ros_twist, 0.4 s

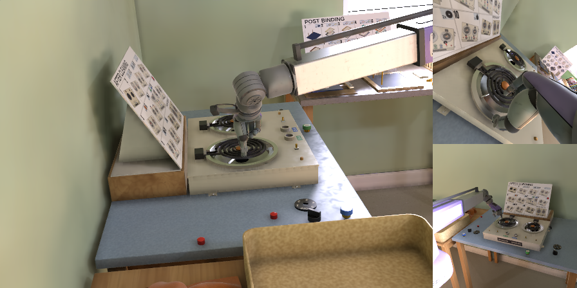R 814 142 114, 1 -1 -100, 14 -99 1, 28, tips 15 15 122, 15 80 123, 6 36 87, -8 31 78, -18 32 70. Base. Camera 732 1395 662, 11 -91 -39, -99 -9 -8

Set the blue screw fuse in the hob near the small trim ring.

twist: {linear: {x: -0.070, y: 0.053, z: -0.010}, angular: {x: 0.00, y: 0.00, z: 0.59}}
gripper: {position: 0.021}
thumb: {thumb_x: 0.000, thumb_y: 0.013, thumb_z: -0.003}
index: {index_x: 0.000, index_y: -0.015, index_z: 0.000}
middle: {middle_x: 0.000, middle_y: 0.000, middle_z: 0.000}
ring: {ring_x: 0.000, ring_y: 0.000, ring_z: 0.000}
little: {little_x: 0.000, little_y: 0.000, little_z: 0.000}
cmd_vel: {linear: {x: 0.000, y: 0.000}, angular: {z: 0.000}}
